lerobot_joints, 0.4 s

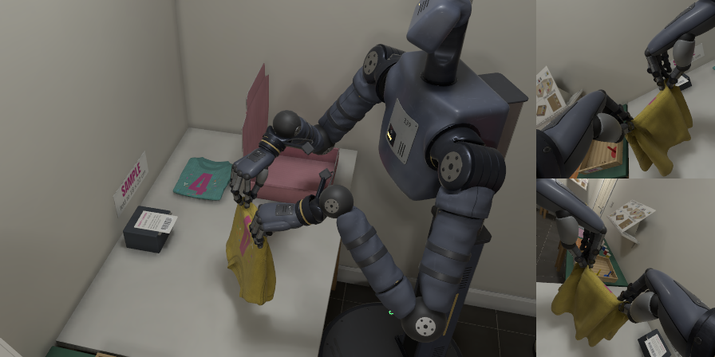R joints 23 20 -30 129 23 -77 20, 494 -40 320, 25 24 -94, 83 45 34, 0, tips 13 39 124, 22 52 126, 3 55 126, -13 47 122, -28 49 109. L joints 21 27 -31 135 17 -80 33, 482 83 321, 29 -19 -94, -90 29 -34, 0, tips 18 -42 124, 22 -54 127, 2 -47 124, -13 -47 122, -28 -49 109. Torso joints 812. Base. Camera 679 1008 1264, -17 -75 -63, -97 22 0
{"right_j1.pos": 22.6, "right_j2.pos": 20.0, "right_j3.pos": -30.4, "right_j4.pos": 128.6, "right_j5.pos": 23.0, "right_j6.pos": -77.4, "right_j7.pos": 20.4, "right_grip.pos": 0, "right_thumb_x.pos": 13.4, "right_thumb_y.pos": 39.2, "right_thumb_z.pos": 123.9, "right_index_x.pos": 22.3, "right_index_y.pos": 52.1, "right_index_z.pos": 126.2, "right_middle_x.pos": 2.6, "right_middle_y.pos": 55.0, "right_middle_z.pos": 126.4, "right_ring_x.pos": -12.9, "right_ring_y.pos": 47.4, "right_ring_z.pos": 121.7, "right_little_x.pos": -28.0, "right_little_y.pos": 48.5, "right_little_z.pos": 109.4, "left_j1.pos": 20.6, "left_j2.pos": 27.3, "left_j3.pos": -31.2, "left_j4.pos": 135.0, "left_j5.pos": 16.5, "left_j6.pos": -79.8, "left_j7.pos": 32.7, "left_grip.pos": 0, "left_thumb_x.pos": 17.8, "left_thumb_y.pos": -41.8, "left_thumb_z.pos": 123.7, "left_index_x.pos": 21.6, "left_index_y.pos": -54.3, "left_index_z.pos": 126.8, "left_middle_x.pos": 2.4, "left_middle_y.pos": -47.0, "left_middle_z.pos": 123.7, "left_ring_x.pos": -12.8, "left_ring_y.pos": -46.9, "left_ring_z.pos": 122.0, "left_little_x.pos": -27.9, "left_little_y.pos": -49.2, "left_little_z.pos": 109.1, "t1.pos": 811.7, "forward.pos": 0.0, "left.pos": 0.0, "turn_left.pos": 0.0}

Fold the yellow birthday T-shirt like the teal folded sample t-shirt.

{"right_j1.pos": 22.8, "right_j2.pos": 19.8, "right_j3.pos": -30.5, "right_j4.pos": 128.4, "right_j5.pos": 22.9, "right_j6.pos": -77.5, "right_j7.pos": 20.4, "right_grip.pos": 0, "right_thumb_x.pos": 21.2, "right_thumb_y.pos": 79.2, "right_thumb_z.pos": 101.1, "right_index_x.pos": 18.2, "right_index_y.pos": 26.7, "right_index_z.pos": 113.1, "right_middle_x.pos": 5.0, "right_middle_y.pos": 41.6, "right_middle_z.pos": 118.5, "right_ring_x.pos": -12.8, "right_ring_y.pos": 47.0, "right_ring_z.pos": 121.5, "right_little_x.pos": -27.9, "right_little_y.pos": 48.5, "right_little_z.pos": 109.4, "left_j1.pos": 20.6, "left_j2.pos": 27.5, "left_j3.pos": -31.0, "left_j4.pos": 135.1, "left_j5.pos": 16.7, "left_j6.pos": -79.8, "left_j7.pos": 32.7, "left_grip.pos": 0, "left_thumb_x.pos": 21.4, "left_thumb_y.pos": -78.7, "left_thumb_z.pos": 101.1, "left_index_x.pos": 18.3, "left_index_y.pos": -25.4, "left_index_z.pos": 112.9, "left_middle_x.pos": 4.7, "left_middle_y.pos": -40.0, "left_middle_z.pos": 119.2, "left_ring_x.pos": -12.8, "left_ring_y.pos": -46.8, "left_ring_z.pos": 121.9, "left_little_x.pos": -27.8, "left_little_y.pos": -49.2, "left_little_z.pos": 109.1, "t1.pos": 811.8, "forward.pos": 11.6, "left.pos": -0.1, "turn_left.pos": -1.7}
